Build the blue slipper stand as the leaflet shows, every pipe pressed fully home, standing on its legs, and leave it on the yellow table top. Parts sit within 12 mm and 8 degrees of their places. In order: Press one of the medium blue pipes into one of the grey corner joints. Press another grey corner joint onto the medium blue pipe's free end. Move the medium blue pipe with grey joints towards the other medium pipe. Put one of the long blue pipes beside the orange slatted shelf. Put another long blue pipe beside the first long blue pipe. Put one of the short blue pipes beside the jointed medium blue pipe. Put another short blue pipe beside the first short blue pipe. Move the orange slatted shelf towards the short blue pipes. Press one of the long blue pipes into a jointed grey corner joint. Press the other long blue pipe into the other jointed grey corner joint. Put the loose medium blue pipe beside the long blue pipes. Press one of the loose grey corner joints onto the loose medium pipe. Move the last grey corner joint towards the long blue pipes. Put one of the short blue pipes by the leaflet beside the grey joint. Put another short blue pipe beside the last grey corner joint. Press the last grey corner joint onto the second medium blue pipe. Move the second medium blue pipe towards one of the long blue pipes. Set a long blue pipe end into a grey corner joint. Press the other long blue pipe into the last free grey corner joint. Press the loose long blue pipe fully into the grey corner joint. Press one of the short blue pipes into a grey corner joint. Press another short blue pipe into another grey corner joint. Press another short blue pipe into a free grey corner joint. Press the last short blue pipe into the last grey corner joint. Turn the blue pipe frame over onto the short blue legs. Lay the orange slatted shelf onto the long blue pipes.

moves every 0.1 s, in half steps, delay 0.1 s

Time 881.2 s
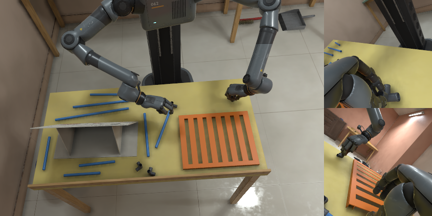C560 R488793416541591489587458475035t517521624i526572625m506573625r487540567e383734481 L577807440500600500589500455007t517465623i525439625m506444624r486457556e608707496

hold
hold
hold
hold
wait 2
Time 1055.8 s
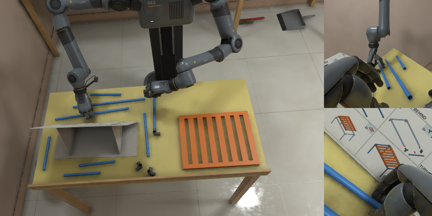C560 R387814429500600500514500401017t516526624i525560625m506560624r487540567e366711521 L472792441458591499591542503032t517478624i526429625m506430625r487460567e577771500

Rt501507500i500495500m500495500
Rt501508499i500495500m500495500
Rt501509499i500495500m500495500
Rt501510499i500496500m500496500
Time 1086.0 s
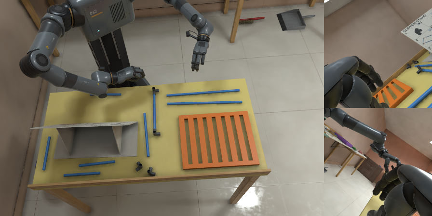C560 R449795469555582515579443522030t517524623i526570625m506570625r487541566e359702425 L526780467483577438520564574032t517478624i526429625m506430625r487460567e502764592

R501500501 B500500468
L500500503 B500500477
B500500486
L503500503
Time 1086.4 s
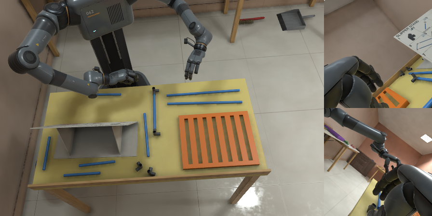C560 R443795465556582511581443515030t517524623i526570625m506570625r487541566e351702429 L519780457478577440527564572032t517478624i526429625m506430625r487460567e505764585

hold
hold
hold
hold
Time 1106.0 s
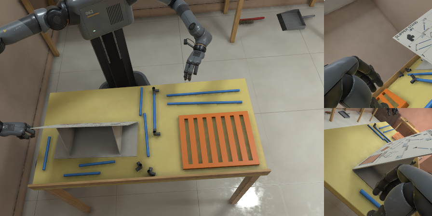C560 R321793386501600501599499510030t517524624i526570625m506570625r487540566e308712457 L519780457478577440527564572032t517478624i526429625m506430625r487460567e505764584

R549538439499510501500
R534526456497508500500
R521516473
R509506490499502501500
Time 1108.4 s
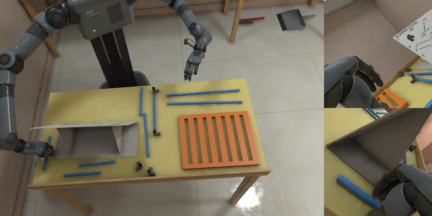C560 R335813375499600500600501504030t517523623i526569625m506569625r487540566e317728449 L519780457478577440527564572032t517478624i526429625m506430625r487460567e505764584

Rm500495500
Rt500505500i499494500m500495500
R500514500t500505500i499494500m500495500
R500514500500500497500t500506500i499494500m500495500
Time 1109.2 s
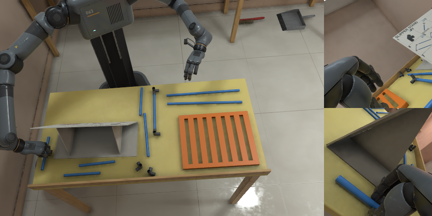C560 R334813375499600500600501503013t517527624i524556625m506556625r487540566e317727448 L519780457478577440527564572032t517478624i526429625m506430625r487460567e505764584

Rt499508499m500495499
Rt500508498m500499499
Rt501516496i500494498m500497498r500500498
Rt502523493i499491497m500494497r500500497
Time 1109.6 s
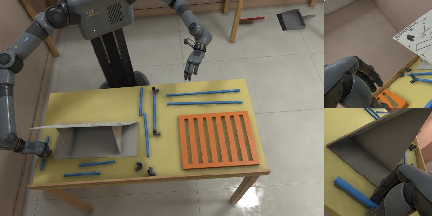C560 R334813375499600500600501503009t517528625i524553625m506554624r487540566e317727448 L519780457478576440527564572032t517478624i526429625m506430625r487460567e505764584

Rt502525492i499490496m500492496
Ri499489495r500500497
Rt502524492r500500497
hold
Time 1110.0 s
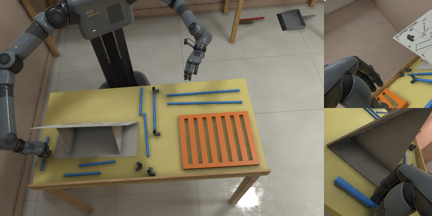C560 R334813375499600500600501503007t517529624i524553625m506553624r487540562e317727448 L519780457478576440527564572032t517478624i526429625m506430625r487460567e505764584

Ri499489496r500500497
hold
R504508501
R500500503r500501498
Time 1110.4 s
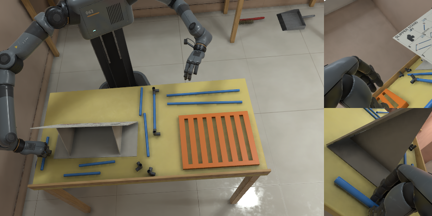C560 R335813375499600500600501503007t517530624i524553625m506553624r487540559e317727448 L519780457478577440527564572032t517478624i526429625m506430625r487460567e505764584

R493484507
R485468516500498497500
R479456535500496494500i499488495m500492496r500501499
R476456557501494490500 L499500501
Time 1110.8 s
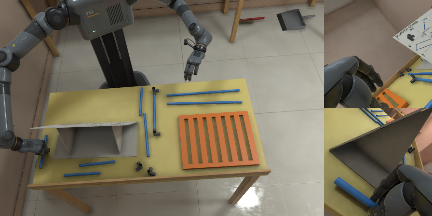C560 R332808379501600500600499505007t517530624i524553625m506553624r487541558e312722452 L519780457478577440527564572032t517478624i526429625m506430625r487460567e505764585

R477462576502492489500
R481468590503488484500 L499500499
R484470599505486483500
R486472597503488484500
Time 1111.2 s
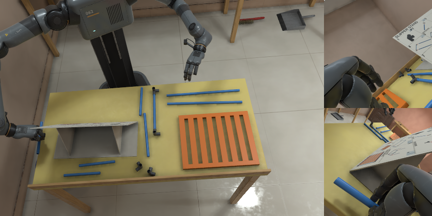C560 R328800397511599502599489512007t517530624i524553625m506553624r487542557e304709463 L518780457478577440527564572032t517478624i526429625m506430625r487460567e505764584

R490478571502492489500 L501500501
R494488543502494491500
R496492529504494493500 L501500501
R496494526503496494500t504523493r500501499
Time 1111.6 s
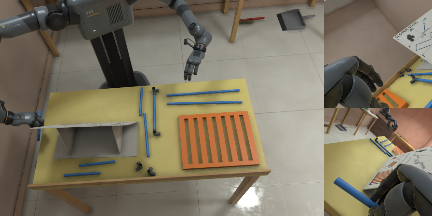C560 R327797409518598504597482517007t516530624i524553625m506553624r487542557e302701467 L519780457478577440527564572032t517478624i526429625m506430625r487460567e505764584

R494494527501498496500e491496519 L500500500
R495492530501498496500e487502523
R492492533501496496500e487500526
R493490532500496494500e487498526
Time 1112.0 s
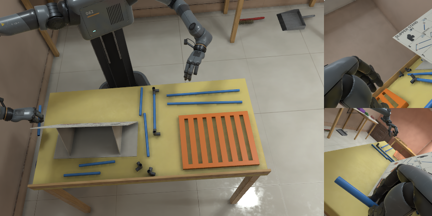C560 R326795415521598505596479519007t517531624i524554625m506553624r486543556e301700471 L519780457478577440527564572032t517478624i526429625m506430625r487460567e505764584

R498490536501496493500e487498529
R499490540503494494500e487498529
R501488541501494493500e485500535 L500500500
R512488540502494491500e481510539
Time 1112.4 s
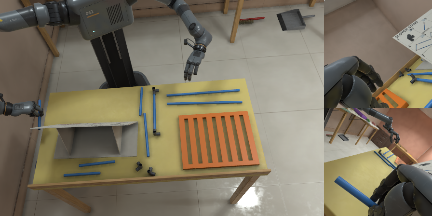C560 R326793423526596506594474523007t517531624i524554625m506553624r486543556e298699478 L519780457478577440527564572032t517478624i526429625m506430625r487460567e506764584

R538494542504490490500e480524541
R566498537504488487500e482534535
R589504526504488487500e487548521
R602510518505488488500e491564510
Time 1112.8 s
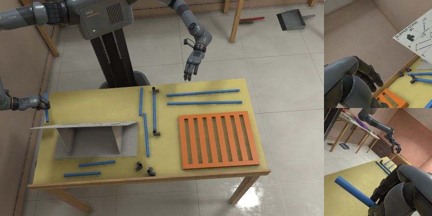C560 R339793431533594511589465529007t517531624i524554625m506553624r486543556e294707485 L519780457478577440527564572032t517478624i526429625m506430625r487460567e505764584

R604510515505488488500e496576507 L501500501e501500499
R604510515504488490500e499584510
R607510515501494493500e504574504
R607510515501500499500
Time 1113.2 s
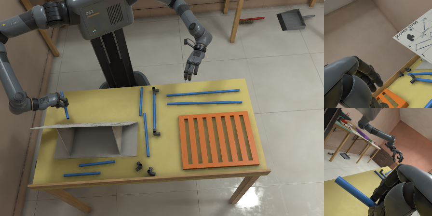C560 R362796434538591517584458535007t517531624i524554625m506553624r486543556e294723486 L519780457478577440527564572032t517478624i526429625m506430625r487460567e505764585

R607510515499506507500
R607510515496512513500
R609512516495514514500
R610512515495516517500
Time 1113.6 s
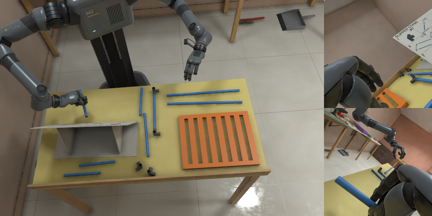C560 R386798438531594514589466530007t517531624i524554625m506553624r486543556e296725480 L519780457478577440527564572032t517478624i526429625m506430625r487460567e505764585

R606512514495518517500 L499500499
R606512514495518517500
R607512515495518517500
R609510516494518516500
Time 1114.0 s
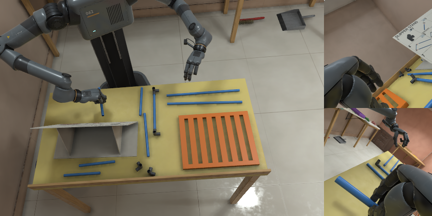C560 R408801441519598508596480520007t517531624i524554625m506553624r486543556e303729467 L519780457478577440527564572032t517478624i526429625m506430625r487460567e506764585

R609510516494516516500e556590461
R609510516494516516500e572610470 L501500501
R604514512495518517500
R590520510497516516500
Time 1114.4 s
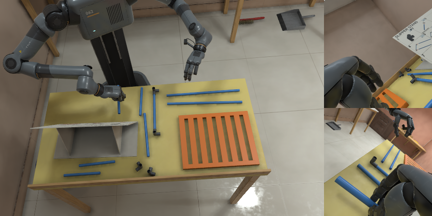C560 R431804444507600503599493510007t517531624i524554625m506553624r486543556e318750459 L519780457478577440527564572032t517478624i526429625m506430625r487460567e505764585

R568528507496512513500
R544534505496508507500
R521538503497504503500
R504534501499502501500 L497498500
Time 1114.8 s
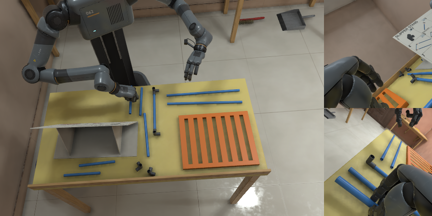C560 R442810445500600500600500504007t517531624i524554625m506553624r486543556e330760458 L519780457478577440527564572032t517478624i526429625m506430625r487460567e505764585

R497524500
R499514499 L499500499
R500506500
hold
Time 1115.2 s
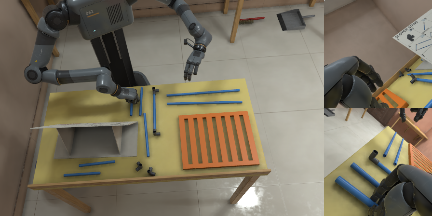C560 R442814445500600500600500503007t517531624i524554625m506553624r486543556e330761459 L519780457478577440527564572032t517478624i526429625m506430625r487460567e505764584

L501500501
hold
Rt502514496i499492497m500495498
Rt500502500i500499500m500499500
Rt500499500i500501500m500501500
Rt500499500i500501500m500501500
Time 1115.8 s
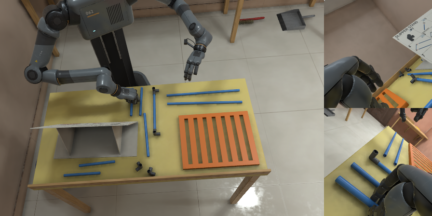C560 R442814445500600500600500503009t517529625i524555626m506554625r486543556e330761459 L519780457478577440527564572032t517478624i526429625m506430625r487460567e505764584

Rt500499499i500502499m500502499
Rt500498500i500503500m500503500
Rt500494499i501511500m500509500r500499503
Rt500491500i501514500m500514501r500498506
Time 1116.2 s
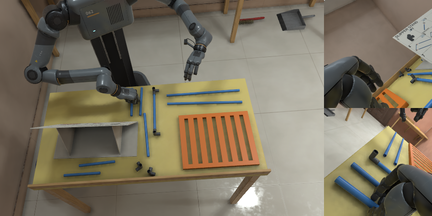C560 R442814445500600500600500503014t517527624i524558625m506557624r486543556e330761459 L519780457478577440527564572032t517478624i526429625m506430625r487460567e505764584

Rt500494499i501512499m500512500r500497507
Rt500499500r500499506
Ri500502500r500500505
hold
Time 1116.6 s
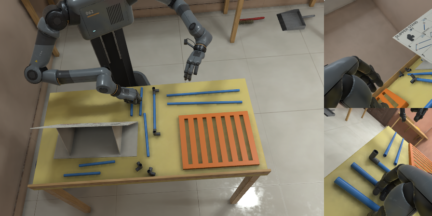C560 R442814445500600500600500503033t517521624i526571625m506570624r487540564e330761459 L519780457478577440527564572032t517478624i526429625m506430625r487460567e505764584

R501498501r500500502 L500498500500498500500t500504500i500496500m500496500
R501490501t499501500 L501498501500496500500t500509500i501491500m500490500
R500478500 L503498503500490500500t500514500i501486500m500485500
R499464499 L507498504500482500500t500517500i502483500m500483500
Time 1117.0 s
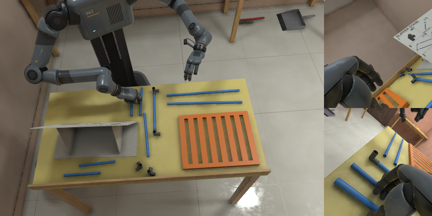C560 R442812445500600500600500503032t517522624i526571625m506571624r487540567e330761458 L519780457479577439525564572043t517483624i526423625m506423625r487460567e505764586

R497454500500500494500 L510496506499474499500t500516500i501485500m500485500
R497452500499500489500 L510494509499468499500
R496460502502500483500 L510492509499466499500
R496470499501500474500 L512492508499466499500
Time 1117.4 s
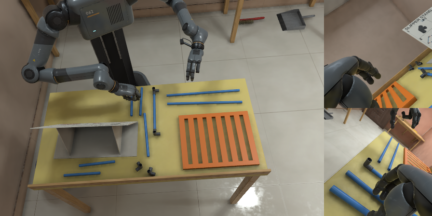C560 R442803445506600500600494503032t516523624i526571625m506571624r487540567e326757458 L522779459492576436510564576078t516501624i528406625m506406625r487460567e500763592

R494480497501500469500 L510492506499466499500
R493486499499500465500 L509492505499464499500
R492488500501500463500 L512492505499464499500
R493488499501500463500 L512494505499464499500
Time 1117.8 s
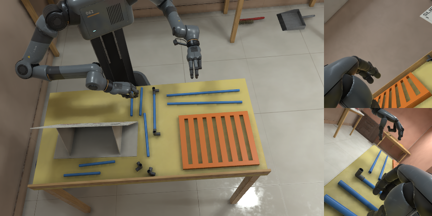C560 R442798445529596501596471503032t516523624i526571625m506571624r487540567e317755465 L525777460509576435491565575079t517501624i528406625m506405625r487460567e481775587

R496488499502500464500 L513496506500464500500
R497490500501500469500 L513494506500464500500e406532446
R497492500501500474500 L513494506500464500500e419520449
R499494499500500482500 L514494505499464499500e423514448
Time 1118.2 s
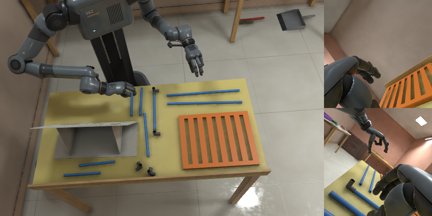C560 R441796445552585502585448503032t516523624i526571625m506571624r487540567e312748465 L529775462526575439471566569079t517501624i528406625m506405625r487460567e461782576

R499498499501500490500 L513494504499464499500e425508443
L511494502501468499500e429502442
R500500500500500500500 L507496501501478499500e455500460
L504498501e503500503
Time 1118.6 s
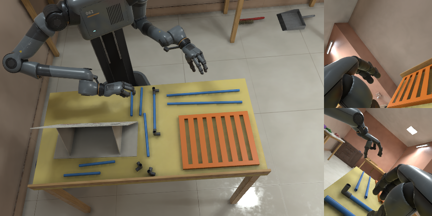C560 R441795445557582502582442503032t516523624i526571625m506571624r487540567e312745463 L532774463540575447455566560079t517501624i528406625m506405625r487460567e447783566

L503500503500496500500e542500534
Le556498545
L500500500500500500500e559496545
L499500499e561492543
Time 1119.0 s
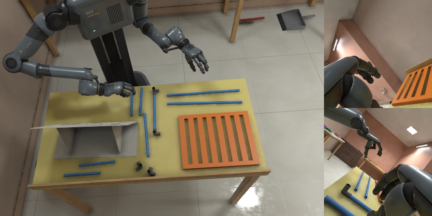C560 R441795445557582502582443503032t516523624i526571625m506571624r487540567e312745463 L533774463542575448453566559079t517501624i528406625m506405625r487460567e458783574

Le562488542
L505500507500488500500e532492521
L511498512500472500500e494502492
L504504525500470500500e480500498
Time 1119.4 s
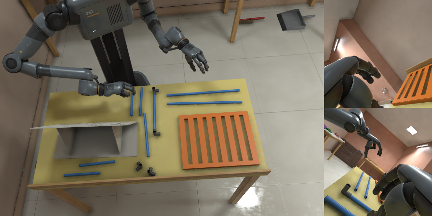C560 R441795445557582502582443503032t516523624i526571625m506571624r487540567e312745463 L533774464545575451450566556079t517501624i528406625m506405625r487460567e464781578

L495514541501478501500e489488530
L487528563504486504500e491470564
L480536579505490507500e469458577
L475542588505494507500e455446583
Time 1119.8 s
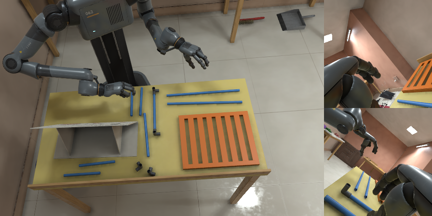C560 R441795445557582502582443503032t516523624i526571625m506571624r487540567e312745463 L532778475550577460440564548079t517501624i528406625m506405625r487460567e460776589

L471544587505496507500e455436583
L472540580505496507500e453434568
L478534569505496507500e455440551
L485528553504498504500e475452540
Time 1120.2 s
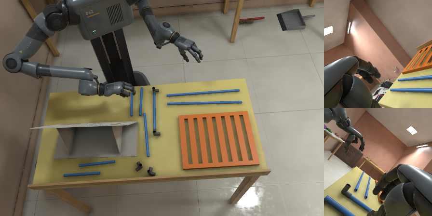C560 R441795445557582502582443503032t516523624i526571625m506571624r487540567e312745463 L526787493548580464435560548079t517501624i528406625m506405625r487460567e449762604

L491518535503498503500e493466529
L495510517e501482517
L499504504501500501500e502494504
L500502500e501500501
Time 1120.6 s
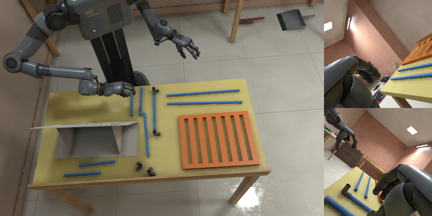C560 R441795445557582502582443503032t516523624i526571625m506571624r487540567e312745463 L524790500547582466434558548079t517501624i528406625m506405625r487460567e448758608

L500500500
hold
B500500498
B500500493
B500500486
